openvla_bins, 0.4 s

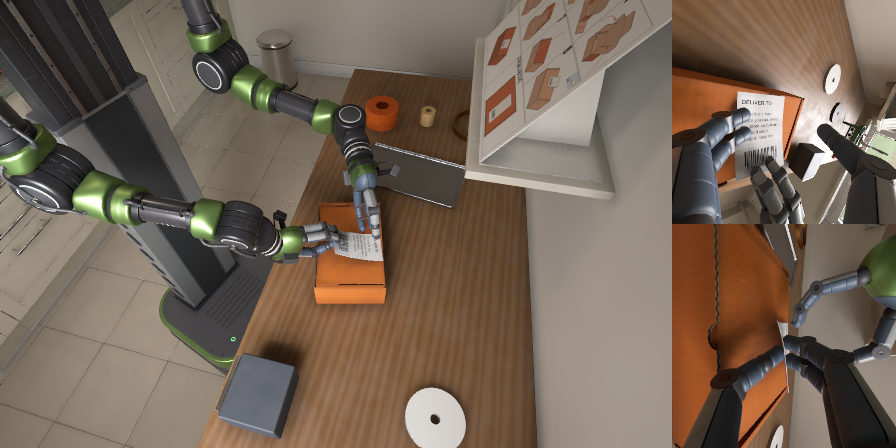R -1 37 847, 89 -5 45, 32 -64 -70, 0, tips 0 -7 144, 12 6 146, -12 6 146. L 77 7 827, 17 97 20, 13 18 -98, 73, tips 0 46 146, 12 -44 146, -12 -44 147. Base. Camera 812, -4 -60 -80

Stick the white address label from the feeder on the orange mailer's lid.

128 128 128 128 128 128 0 128 128 128 128 128 128 128 128 128 127 154 127 128 128 128 147 128 128 128 128 128 128 128 128 128 128 128 128
